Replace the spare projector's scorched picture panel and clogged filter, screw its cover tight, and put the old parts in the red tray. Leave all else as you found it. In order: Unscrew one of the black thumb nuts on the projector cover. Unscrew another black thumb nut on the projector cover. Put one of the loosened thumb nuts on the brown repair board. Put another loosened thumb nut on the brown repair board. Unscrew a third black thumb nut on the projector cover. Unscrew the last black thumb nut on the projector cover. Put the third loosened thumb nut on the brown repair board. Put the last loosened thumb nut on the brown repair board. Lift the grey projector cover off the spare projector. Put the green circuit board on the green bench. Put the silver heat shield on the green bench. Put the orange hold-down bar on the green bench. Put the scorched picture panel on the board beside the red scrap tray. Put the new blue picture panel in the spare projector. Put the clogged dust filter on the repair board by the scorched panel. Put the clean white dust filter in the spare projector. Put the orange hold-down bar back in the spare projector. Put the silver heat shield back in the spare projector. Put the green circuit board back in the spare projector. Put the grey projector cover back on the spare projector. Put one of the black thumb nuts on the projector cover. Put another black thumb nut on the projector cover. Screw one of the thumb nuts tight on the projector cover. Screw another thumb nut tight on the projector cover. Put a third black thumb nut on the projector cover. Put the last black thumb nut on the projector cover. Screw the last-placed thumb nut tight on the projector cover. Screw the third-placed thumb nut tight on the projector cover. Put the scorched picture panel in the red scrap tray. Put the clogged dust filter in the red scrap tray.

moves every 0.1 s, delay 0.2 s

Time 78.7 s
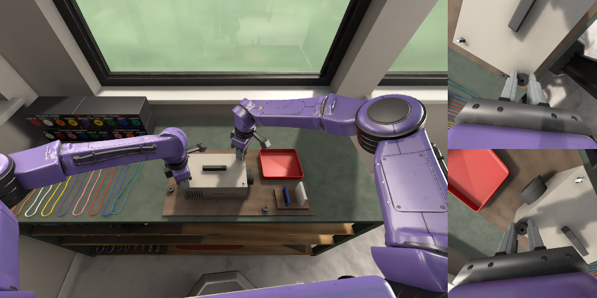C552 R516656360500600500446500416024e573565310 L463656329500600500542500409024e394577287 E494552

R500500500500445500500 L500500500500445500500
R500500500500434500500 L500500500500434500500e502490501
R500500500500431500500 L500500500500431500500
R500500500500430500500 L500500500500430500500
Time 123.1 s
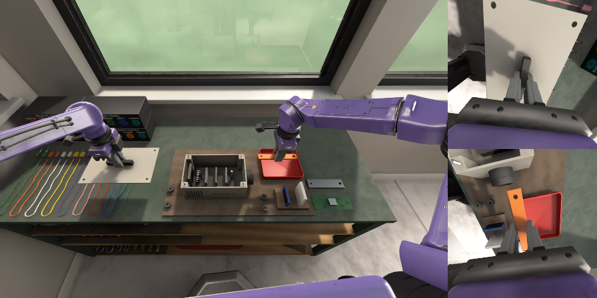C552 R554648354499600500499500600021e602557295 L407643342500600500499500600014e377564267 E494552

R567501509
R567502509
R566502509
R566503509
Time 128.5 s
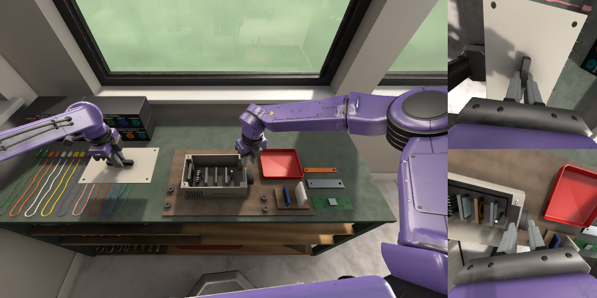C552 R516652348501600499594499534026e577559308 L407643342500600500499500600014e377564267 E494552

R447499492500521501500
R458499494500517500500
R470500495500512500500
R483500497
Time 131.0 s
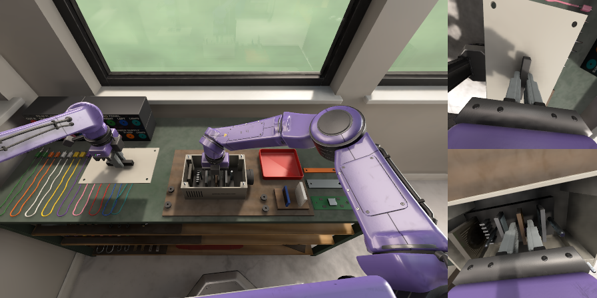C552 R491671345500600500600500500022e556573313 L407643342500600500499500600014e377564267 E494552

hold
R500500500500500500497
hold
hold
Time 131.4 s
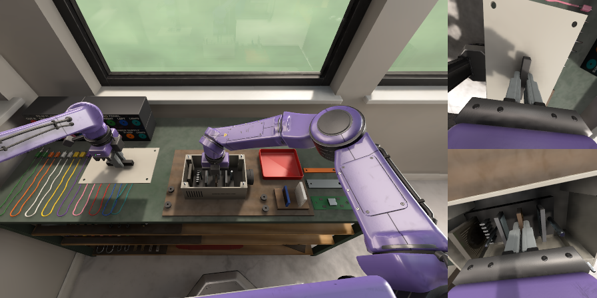C552 R491671345500600500600500500007e555573313 L407643342500600500499500600014e377564267 E494552

R500497500
R500492500
R500486500
R501481500
R501474500
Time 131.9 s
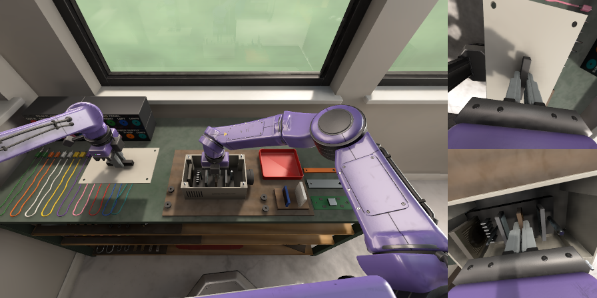C552 R490669345500600500600500500007e556572312 L407643342500600500499500600014e377564267 E494552

R501465500
R501455500
R501445501
R510446508
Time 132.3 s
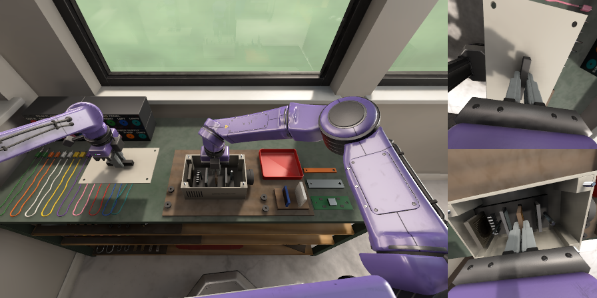C552 R491658345500600500600500500007e558565312 L407643342500600500499500600014e377564267 E494552

R525458519
R539476531
R548490538
R551499541
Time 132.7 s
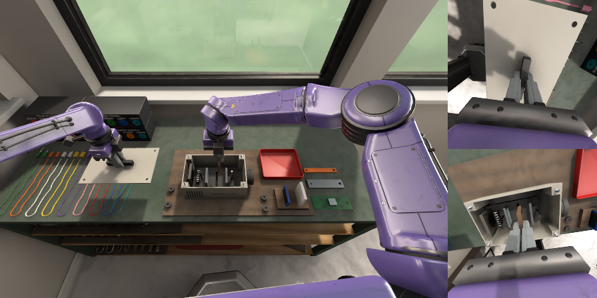C552 R498642351500600500600500500007e565557310 L407643342500600500499500600014e377564267 E494552

R552502542
R552503541
R552502541
R550510539
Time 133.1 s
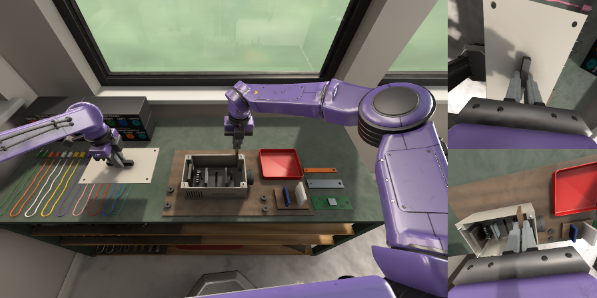C552 R515642365500600500600500500007e572560309 L407643342500600500499500600014e377564267 E494552

R544522535
R533539526
R519552515
R508557506
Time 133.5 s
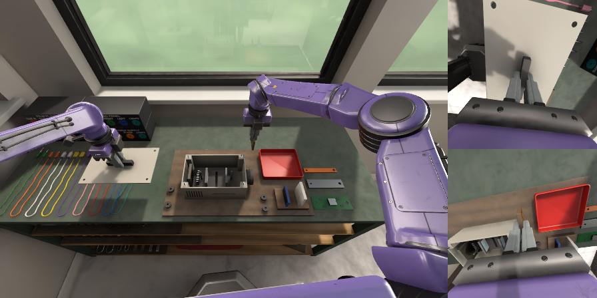C552 R530649377500600499600500500007e573566311 L407643342500600500499500600014e377564267 E494552

R502554501
R500544500
R499531499
R499521499
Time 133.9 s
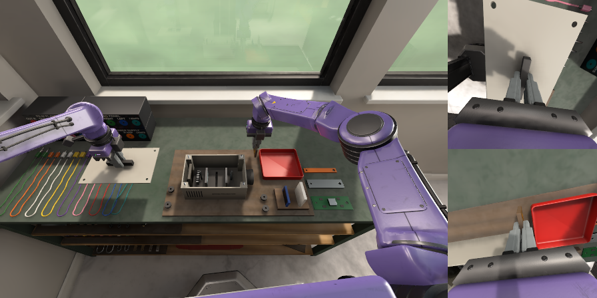C552 R533667379500600499600500500007e570578312 L407643342500600500499500600014e377564267 E494552

R500514499
R500510500
hold
hold
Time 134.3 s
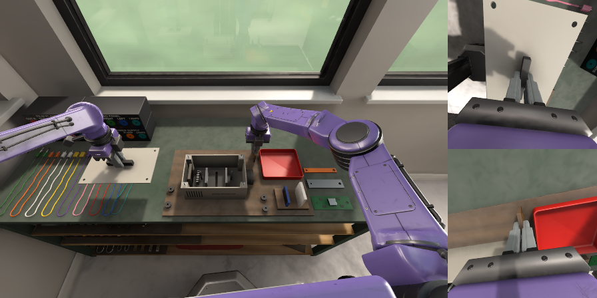C552 R533673379500600500600500500007e569582312 L407643342500600500499500600014e377564267 E494552

hold
R499500499500500500515
hold
hold
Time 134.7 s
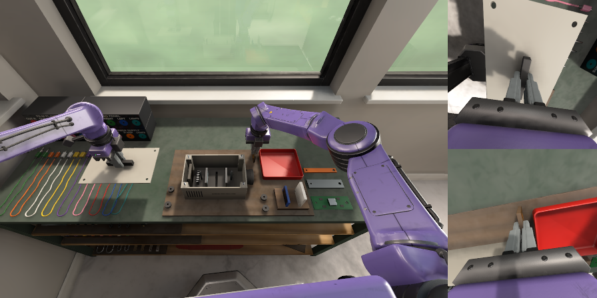C552 R532674379500600500600500500022e568582312 L407643342500600500499500600014e377564267 E494552

R500500500
R501499500
R501494500
R501487499
R502474495
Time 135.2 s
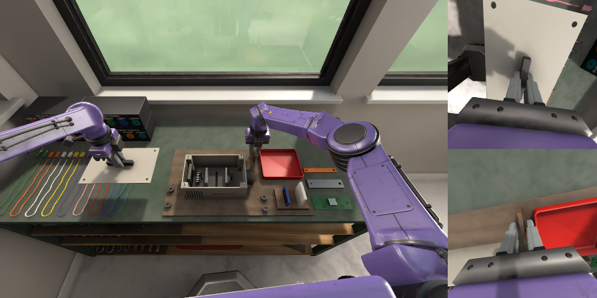C552 R532673379500600500600500500022e568582312 L407643342500600500499500600014e377564267 E494552

R506466488
R514470473
R521480457e546465485
R527490445
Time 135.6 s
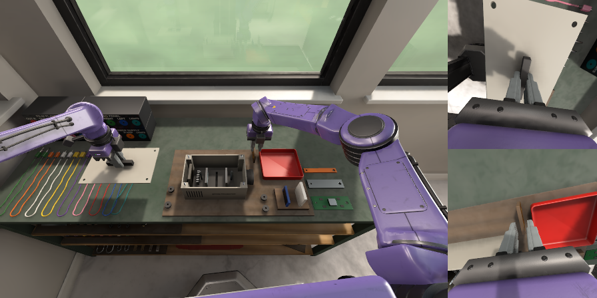C552 R534664375500600500600500500022e576574311 L407643342500600500499500600014e377564267 E494552

R528494441
R529496440
R528497440
R528497440
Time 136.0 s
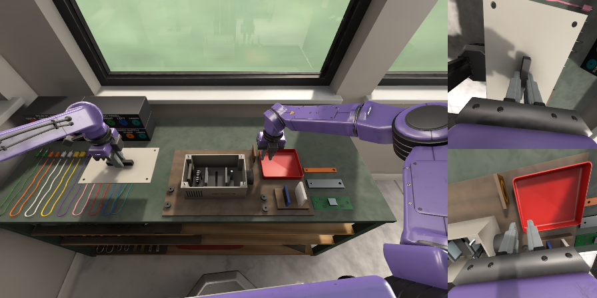C552 R543661356500600501600500500022e593564303 L407643342500600500499500600014e377564267 E494552

R528497441
R527497444
R524498450
R518498461
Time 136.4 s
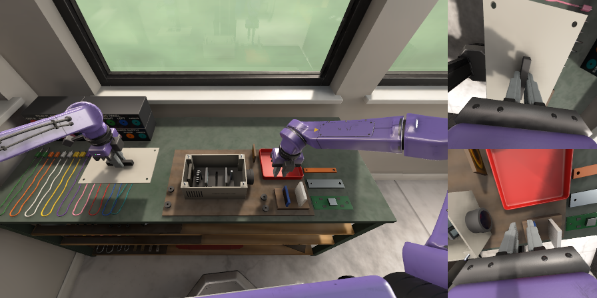C552 R553659337500600501600500500022e608560291 L407643342500600500499500600014e377564267 E494552

R512499474
R507500486
R503500494
hold
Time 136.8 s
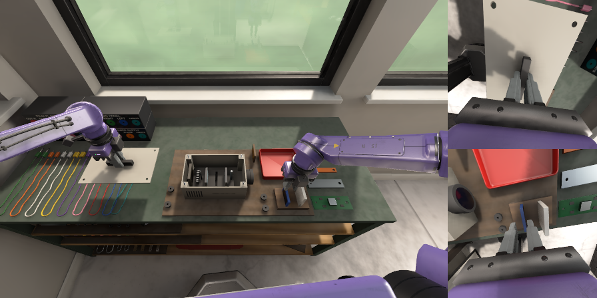C552 R558659326500600501600500500022e616561283 L407643342500600500499500600014e377564267 E494552

hold
hold
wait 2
R500504500
R500509499
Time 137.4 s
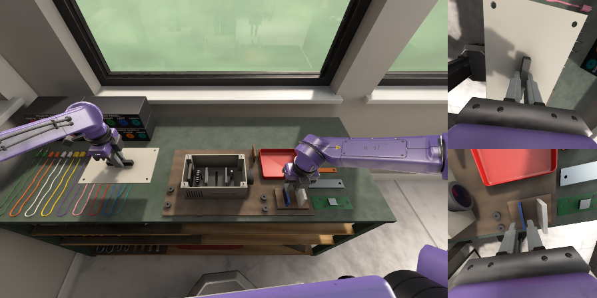C552 R558659326500600500600500500022e616561282 L407643342500600500499500600014e377564267 E494552

R500517499
R500523499500501500500
R500526500
R500526500
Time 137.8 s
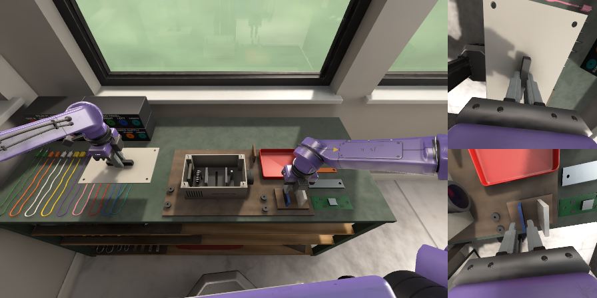C552 R558664325500600500600500500022e615562284 L407643342500600500499500600014e377564267 E494552

R500521500
R500516500
R500509500
hold
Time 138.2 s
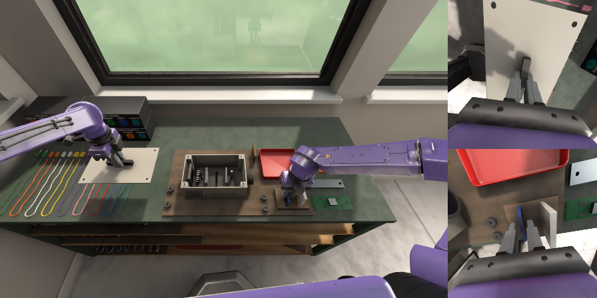C552 R558671325500600500600500499022e613565288 L407643342500600500499500600014e377564267 E494552

hold
hold
R500500500500500500486
hold
hold
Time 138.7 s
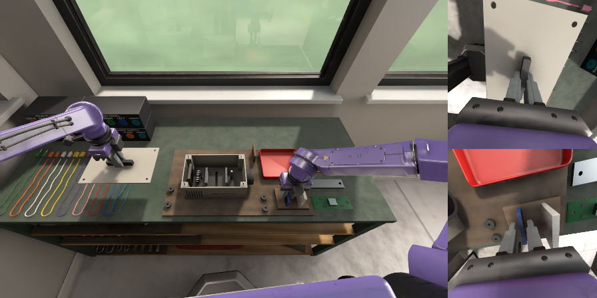C552 R558673325500600500600500499022e612566288 L407643342500600500499500600014e377564267 E494552

R500499499500500500497
hold
R500493500
R500486500
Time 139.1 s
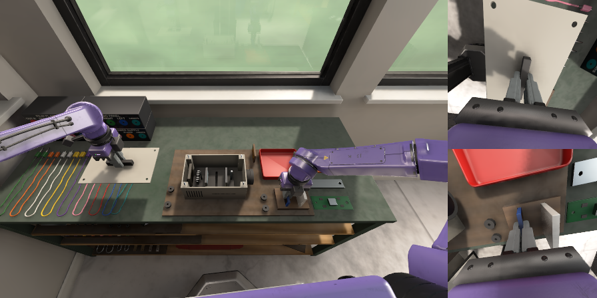C552 R558673325500600500600500499007e612566288 L407643342500600500499500600014e377564267 E494552

R500476500
R500468499
R500455500
R498446500
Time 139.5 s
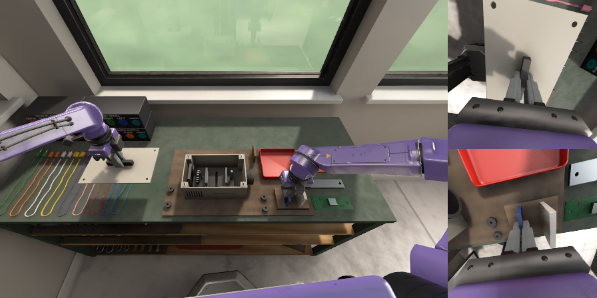C552 R558667325500600500600500499007e614563285 L407643342500600500499500600014e377564267 E494552

R488442503
R475446507
R459461512
R446478516
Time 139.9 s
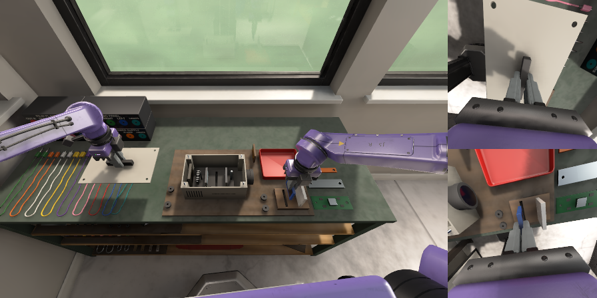C552 R556649326500600500600500499007e615556281 L407643342500600500499500600014e377564267 E494552

R438492518
R434498518
R433501518
R434501517501499501500
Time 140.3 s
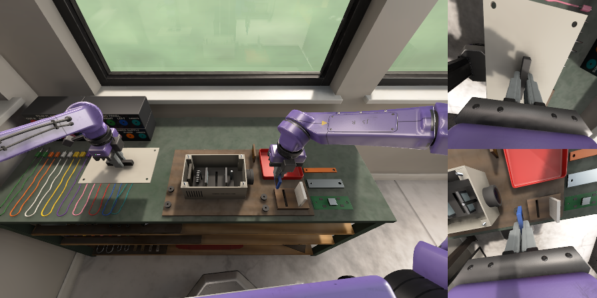C552 R538641331501600500600499499007e601551294 L407643342500600500499500600014e377564267 E494552

R434502518
R434502518
R434503519
R436506518
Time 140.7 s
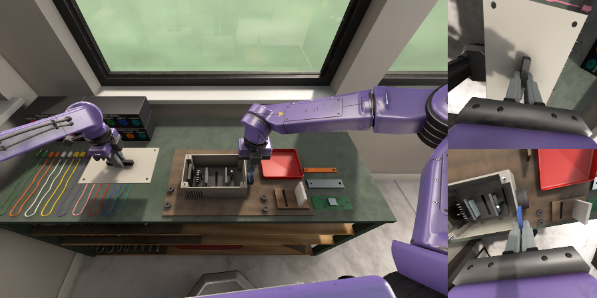C552 R516642338501600500600499500007e581552305 L407643342500600500499500600014e377564267 E494552

R446518515
R459529511
R476531507
R490526504
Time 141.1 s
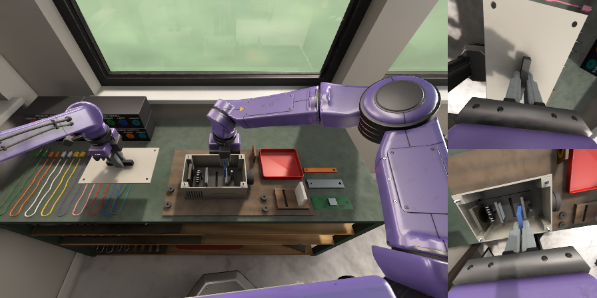C552 R495645343501600500600499500007e563559310 L407643342500600500499500600014e377564267 E494552

R498516502
hold
hold
hold
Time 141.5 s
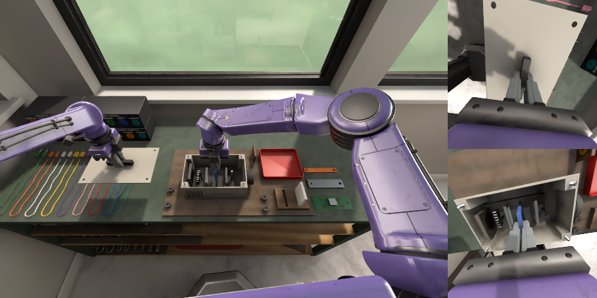C552 R491653344500600500600500500007e559563311 L407643342500600500499500600014e377564267 E494552

hold
hold
hold
R501505500
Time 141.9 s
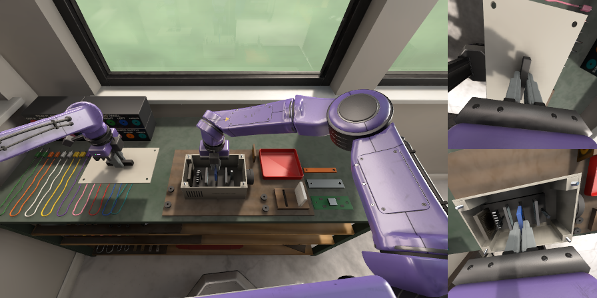C552 R491654345500600500600500500007e559563311 L407643342500600500499500600014e377564267 E494552

R500511500
R500521500
R500528500
R501528500
R501524500
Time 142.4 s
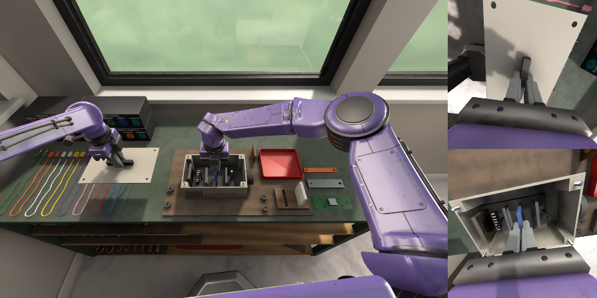C552 R490658345500600500600500500007e558567312 L407643342500600500499500600014e377564267 E494552

R500519500
R500517499
R500514500
R501512500
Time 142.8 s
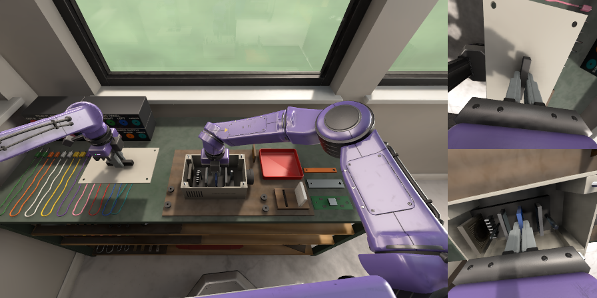C552 R491667345500600500600500500007e557572312 L407643342500600500499500600014e377564267 E494552

R501507500
hold
hold
hold
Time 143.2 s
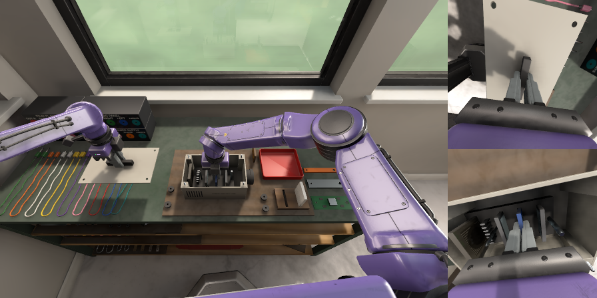C552 R491670345500600500600500500007e556574313 L407643342500600500499500600014e377564267 E494552

R500501500
R500501500500500500509
hold
hold
hold
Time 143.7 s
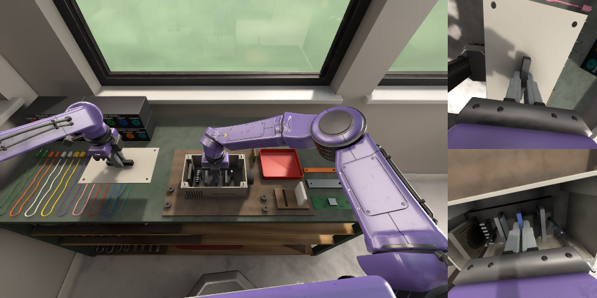C552 R491671345500600500600500500016e556574313 L407643342500600500499500600014e377564267 E494552

R500497500
R500491499
R500481500
R500469500
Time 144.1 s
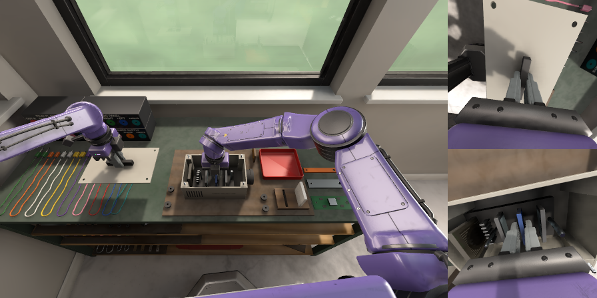C552 R491670345500600500600500500016e556573313 L407643342500600500499500600014e377564267 E494552

R496458500
R488451499
R475455499
R459468499
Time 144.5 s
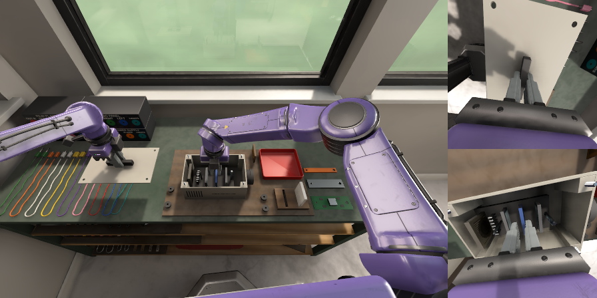C552 R489657345500600501600500500016e558566312 L407643342500600500499500600014e377564267 E494552

R450483499
R448493499
R456498499
R469500499
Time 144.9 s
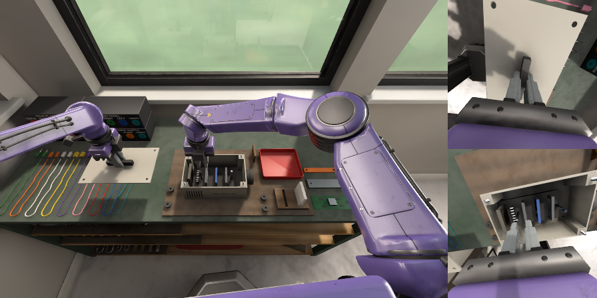C552 R474649345500600500600500500016e545565310 L407643342500600500499500600014e377564267 E494552

R482500499
R491500500
hold
hold
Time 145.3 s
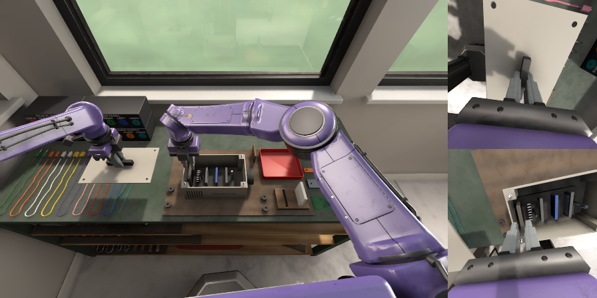C552 R466649344501600500600499500016e537568309 L407643342500600500499500600014e377564267 E494552

hold
hold
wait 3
R501504500
R501509499
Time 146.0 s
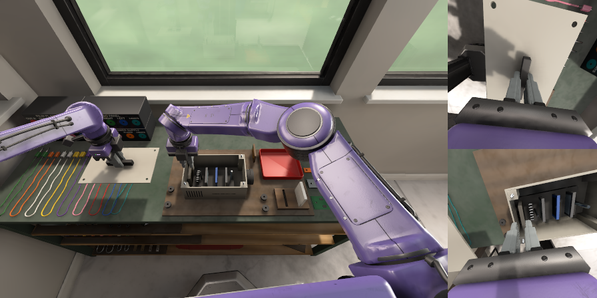C552 R465649345500600500600500500016e536568309 L407643342500600500499500600014e377564267 E494552

R501517499
R501524499
R500527500
R500526500
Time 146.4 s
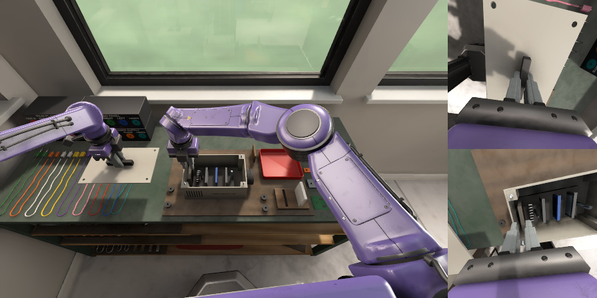C552 R465652345500600500600500500016e536571309 L407643342500600500499500600014e377564267 E494552

R500521500
R501516499
R501509500
hold
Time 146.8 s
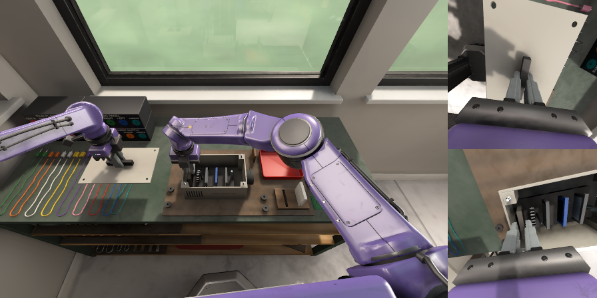C552 R465661344500600500600500500016e535575308 L407643342500600500499500600014e377564267 E494552

R500501500
hold
hold
R500500499500500500490
hold
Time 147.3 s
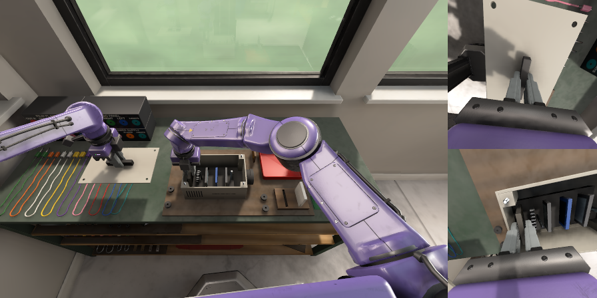C552 R466663345500600500600500500016e535576308 L407643342500600500499500600014e377564267 E494552

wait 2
R500497500500500500497
R500493500500500500497
R500488500
R500484499
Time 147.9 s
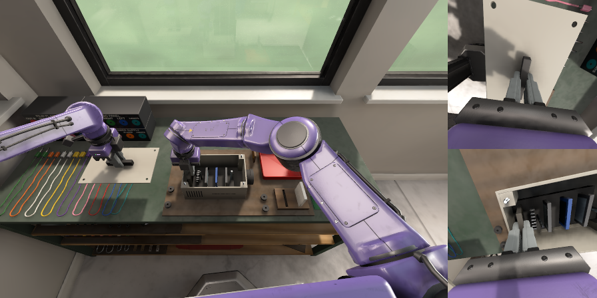C552 R465663344500600500600500500009e535576308 L407643342500600500499500600014e377564267 E494552

R501480499500500501497
R501474499500500500497
R501466500500500500497e503479500
R500456500500500500497e504474499
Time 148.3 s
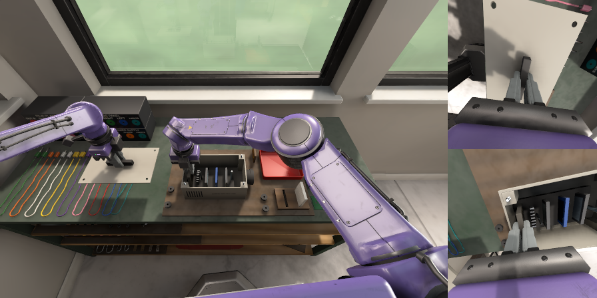C552 R465658344500600500600500500009e536572309 L407643342500600500499500600014e377564267 E494552

R505451502500500500497e508470499
R512446507500500500497e514467498
R526455515500500500497
R541472525499500500497
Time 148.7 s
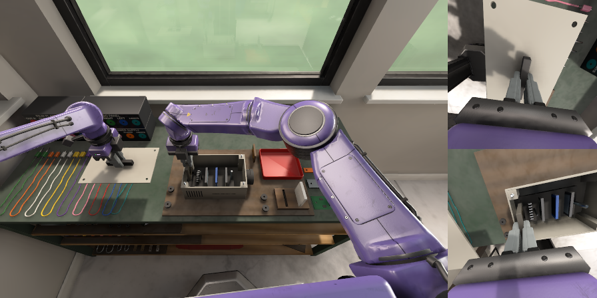C552 R466643345500600500600500500009e539562308 L407643342500600500499500600014e377564267 E494552

R553490532499500500497
R559499537499500500497
R559502537500500500497
R559502537500500500497
